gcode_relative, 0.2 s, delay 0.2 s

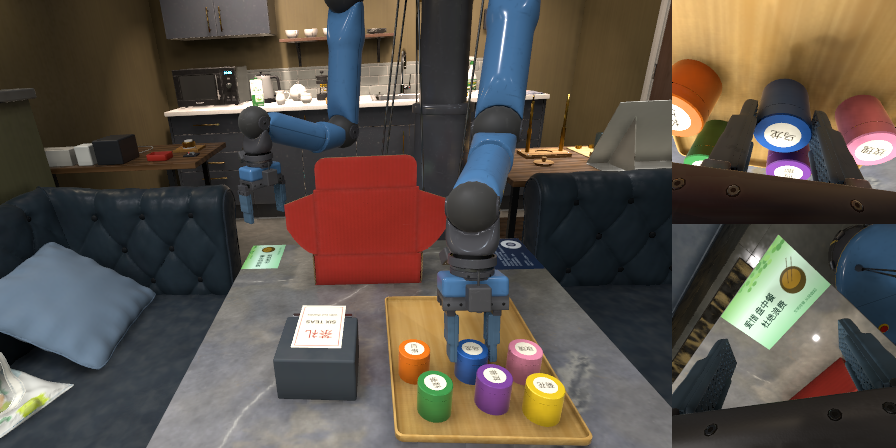R 420 -270 871, 0 0 -100, -98 17 0, 94. L 615 303 797, 21 12 -97, -49 87 0, 48. Base. Camera 1155 418 1226, -78 -51 -37, -53 85 -5

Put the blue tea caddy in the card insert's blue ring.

T2 G91 G1 X0.2 Y0.0 Z6.4 A0.0 B0.0 C0.0 S43.5
